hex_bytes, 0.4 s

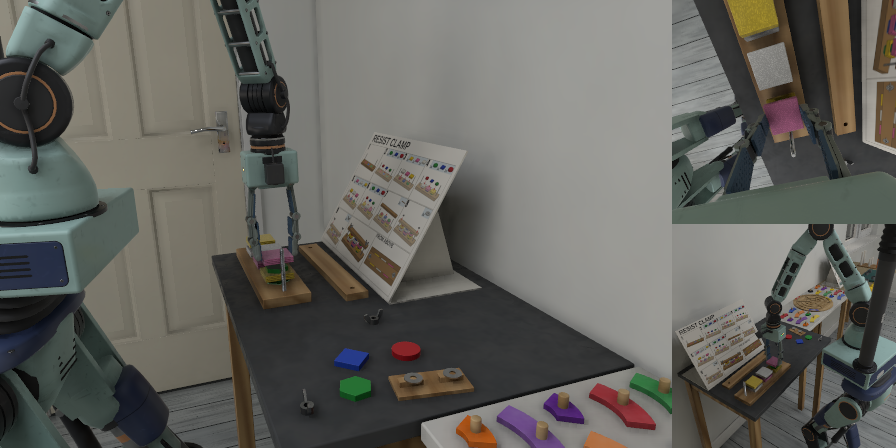R -125 297 939, 1 100 0, 95 -1 33, 55. Base. Camera 386, -1 26 96, 100 3 0

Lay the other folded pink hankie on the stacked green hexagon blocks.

8047FA89C8008008007F6800800800
